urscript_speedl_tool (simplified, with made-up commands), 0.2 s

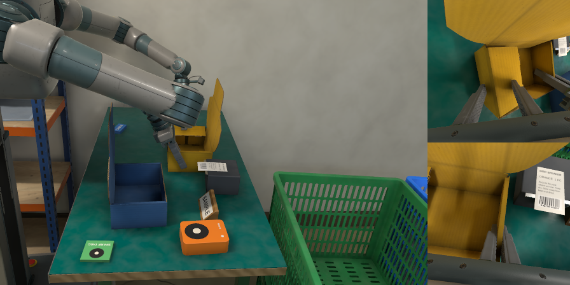R -56 662 1195, 45 89 5, 12 -1 -99, 9. L -71 611 1408, 13 86 -49, 8 -51 -86, 60. Base. Camera 695, 4 43 90, 100 -9 0

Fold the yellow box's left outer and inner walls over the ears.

right: speedl(in_tool([0.000, 0.000, 0.000, 0.00, 0.00, 0.00]), a=5)
right: rq_move(255)
left: speedl(in_tool([-0.007, 0.003, 0.009, 0.36, 0.17, 0.10]), a=5)
left: rq_move(135)
set_base([0.000, 0.000, 0.00])
